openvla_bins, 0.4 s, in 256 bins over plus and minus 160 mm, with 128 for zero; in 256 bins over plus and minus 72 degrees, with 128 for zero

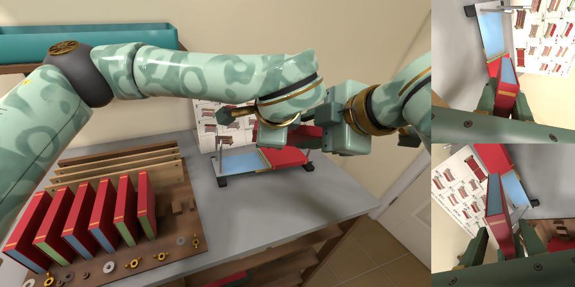R 186 -26 390, -25 14 96, -15 97 -18, 50. L 118 -28 427, 16 20 97, 14 -97 18, 22. Base. Head 18 37. Camera 512, 0 -80 -60

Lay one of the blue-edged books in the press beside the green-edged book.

127 127 129 128 128 128 0 128 128 128 128 128 128 0 128 128 128 128 128
